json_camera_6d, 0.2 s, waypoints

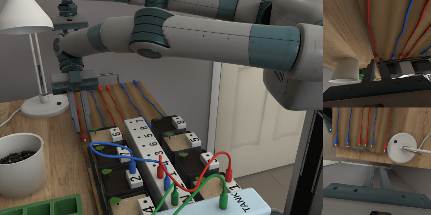R -334 -183 1209, 4 93 36, -95 15 -29, 19. L -219 58 877, 24 93 -27, 94 -15 32, 19. Base. Camera 520, -1 -89 -46
{"right": {"position": [-0.334, -0.183, 1.209], "rotation": [0.323, 0.332, -0.886, -0.946, 0.151, -0.288], "gripper": 0.019}, "left": {"position": [-0.219, 0.058, 0.877], "rotation": [-0.260, 0.326, 0.909, 0.935, -0.150, 0.321], "gripper": 0.019}, "base": [0.000, 0.000, 0.000]}

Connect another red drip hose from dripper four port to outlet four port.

{"right": {"position": [-0.333, -0.183, 1.209], "rotation": [0.323, 0.332, -0.886, -0.946, 0.151, -0.288], "gripper": 0.019}, "left": {"position": [-0.219, 0.072, 0.883], "rotation": [-0.247, 0.325, 0.913, 0.937, -0.160, 0.311], "gripper": 0.019}, "base": [0.000, 0.000, 0.000]}
